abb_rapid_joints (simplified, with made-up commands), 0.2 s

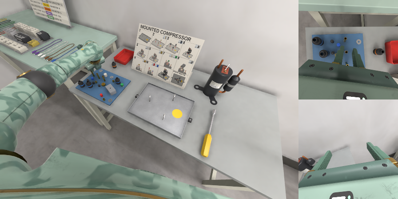R joints -40 52 44 127 24 -46 -109, 420 -570 292, 88 -40 -28, -43 -90 -6, 110. L joints 64 38 -58 51 57 -84 -81, 630 500 97, 27 46 -85, 87 -50 0, 26. Torso joints 339. Base. Head 14 55. Camera 135 17 604, 55 14 -82, 24 -97 0
T_ROB_R: MoveAbsJ [-40.2,52.3,44.1,126.9,23.6,-46.1,-108.8], v10, fine, tool0;
T_ROB_R: g_MoveTo 110.0;
T_ROB_L: MoveAbsJ [63.6,37.9,-57.6,50.6,56.6,-83.8,-80.9], v10, fine, tool0;
T_ROB_L: g_MoveTo 26.2;
Set_torso [339.3];
Set_base [0.0,0.0,0.0];
Set_head [13.8,55.2];

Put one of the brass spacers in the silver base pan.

T_ROB_L: MoveAbsJ [63.3,37.5,-57.8,49.7,56.0,-82.6,-81.1], v30, fine, tool0;
Set_base [0.0,-0.1,0.0];
